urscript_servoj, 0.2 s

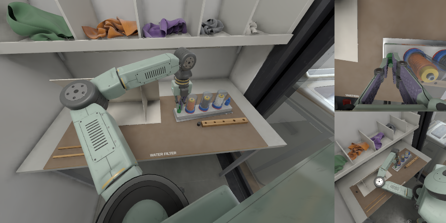R joints -20 102 78 108 74 97 -80, 598 -270 887, 0 0 -100, -17 -99 0, 9. Torso joints 578. Base. Head -24 47. Camera 229 -33 1307, 62 -28 -73, -41 -91 0
servoj([-0.3493, 1.7856, 1.3668, 1.8884, 1.2993, 1.6892, -1.4047])
rq_move(237)
set_torso([0.578])
set_base([0.000, 0.000, 0.0000])
set_head([-0.4205, 0.8208])

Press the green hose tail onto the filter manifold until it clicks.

servoj([-0.3485, 1.7877, 1.3640, 1.8852, 1.2964, 1.6920, -1.4035])
rq_move(208)
set_base([0.000, 0.000, -0.0002])
